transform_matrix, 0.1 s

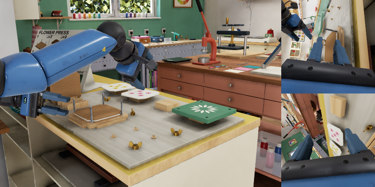R 640 -77 994, 75 33 -57, -58 -9 -81, 80. L 404 13 918, 67 -72 -19, -18 9 -98, 30. Base. Camera 78 -758 1163, 60 76 -25, 78 -63 -2
right matrix: 0.317 -0.575 0.754 0.640 -0.940 -0.088 0.328 -0.077 -0.122 -0.813 -0.569 0.994; gripper: 0.080
left matrix: -0.721 -0.182 0.668 0.404 -0.689 0.086 -0.720 0.013 0.074 -0.980 -0.187 0.918; gripper: 0.030
base: 0.000 0.000 0.000

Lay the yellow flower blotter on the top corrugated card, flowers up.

right matrix: 0.317 -0.576 0.753 0.641 -0.941 -0.088 0.328 -0.077 -0.123 -0.812 -0.570 0.993
left matrix: -0.768 -0.093 0.633 0.410 -0.637 0.214 -0.741 0.013 -0.067 -0.972 -0.224 0.928
